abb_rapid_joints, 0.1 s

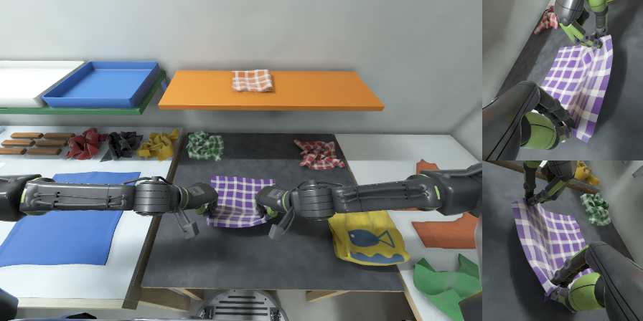R joints 77 46 -108 130 33 -52 59, 357 -69 65, -1 -1 -100, 71 70 -1, 0, tips 15 39 125, 25 50 125, 8 51 126, -10 43 56, -22 41 51. L joints 76 54 -106 132 35 -50 52, 358 107 71, 0 1 -100, -72 69 0, 0, tips 13 -40 125, 23 -51 125, 5 -49 126, -10 -43 56, -22 -42 51. Torso joints 464. Base. Camera 101 2 610, 66 1 -75, 2 -100 0
T_ROB_R: MoveAbsJ [77.4,45.5,-108.4,129.9,32.9,-52.4,59.2], vmax, fine, tool0;
T_ROB_R: g_MoveTo 0.0;
T_ROB_R: Set_thumb [15.5,39.3,125.0];
T_ROB_R: Set_index [24.5,49.9,125.1];
T_ROB_R: Set_middle [8.5,50.9,125.8];
T_ROB_R: Set_ring [-10.0,42.8,56.0];
T_ROB_R: Set_little [-21.7,41.5,51.1];
T_ROB_L: MoveAbsJ [75.6,54.2,-105.6,131.8,35.4,-49.6,52.1], vmax, fine, tool0;
T_ROB_L: g_MoveTo 0.0;
T_ROB_L: Set_thumb [13.2,-40.3,125.0];
T_ROB_L: Set_index [23.1,-50.9,125.4];
T_ROB_L: Set_middle [5.0,-49.4,126.0];
T_ROB_L: Set_ring [-10.1,-43.1,55.9];
T_ROB_L: Set_little [-21.9,-41.8,50.7];
Set_torso [463.6];
Set_base [0.0,0.0,0.0];

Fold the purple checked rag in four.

T_ROB_R: MoveAbsJ [83.3,46.6,-108.2,132.6,38.7,-53.3,58.4], vmax, fine, tool0;
T_ROB_R: Set_thumb [17.5,64.5,114.1];
T_ROB_R: Set_index [20.9,39.9,120.5];
T_ROB_R: Set_middle [5.2,38.7,119.5];
T_ROB_R: Set_ring [-10.1,43.1,55.8];
T_ROB_R: Set_little [-21.1,40.7,51.4];
T_ROB_L: MoveAbsJ [79.8,55.3,-104.7,134.0,41.4,-50.7,49.5], vmax, fine, tool0;
T_ROB_L: Set_thumb [17.4,-61.5,116.7];
T_ROB_L: Set_index [20.8,-41.4,121.4];
T_ROB_L: Set_middle [4.7,-39.5,120.6];
T_ROB_L: Set_ring [-10.0,-42.6,55.9];
T_ROB_L: Set_little [-21.4,-41.6,50.9];
Set_torso [462.7];
